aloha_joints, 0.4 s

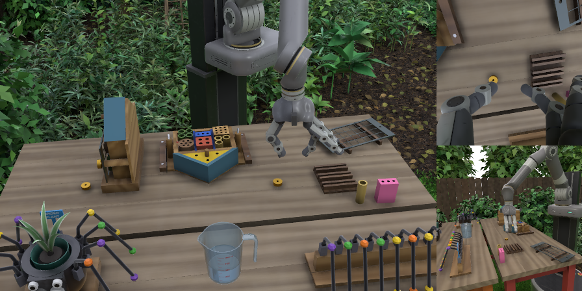R joints 7 33 -27 109 14 50 -108, 522 -241 113, 5 5 -100, 72 69 7, 45, tips 0 -35 176, 30 120 161, 0 34 178, -30 124 157. Torso joints 763. Base. Camera 1219 -1091 863, -64 53 -56, 65 76 -4
[0.125, 0.584, -0.480, 1.901, 0.249, 0.877, -1.893, 0.30, 0.000, -0.035, 0.176, 0.030, 0.120, 0.161, 0.000, 0.034, 0.178, -0.030, 0.124, 0.157, 0.763, 0.000, 0.000, 0.000]

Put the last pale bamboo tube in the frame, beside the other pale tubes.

[0.129, 0.707, -0.375, 1.649, 0.140, 1.015, -2.138, 0.30, 0.000, -0.035, 0.176, 0.030, 0.124, 0.157, 0.000, 0.034, 0.178, -0.030, 0.125, 0.157, 0.764, 0.000, 0.000, 0.000]
